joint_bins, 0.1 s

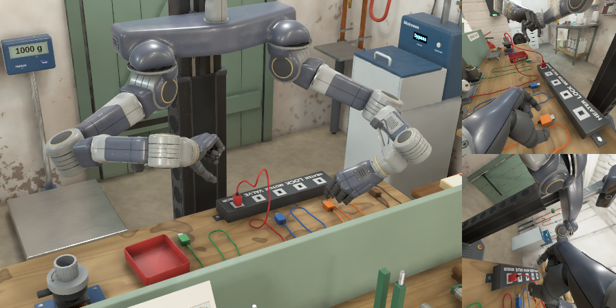R joints 60 77 -73 90 142 -104 -109, 354 -168 166, -2 56 -82, -81 48 34, 25, tips 15 19 124, 15 74 126, 7 43 74, -10 40 66, -22 39 59. L joints 36 71 -73 64 113 -103 -50, 442 146 55, -51 0 -86, 3 100 -2, 24, tips 15 -20 125, 15 -74 125, 6 -43 74, -10 -40 66, -21 -39 60. Torso joints 469. Base. Camera 1516 -717 900, -78 40 -48, 46 89 0

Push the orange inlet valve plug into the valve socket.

128 128 128 128 128 128 128 66 128 128 128 128 128 128 128 128 128 128 128 128 128 128 128 128 127 128 129 127 129 129 64 128 128 128 128 128 128 128 128 128 128 128 128 128 128 128 128 128 128 128
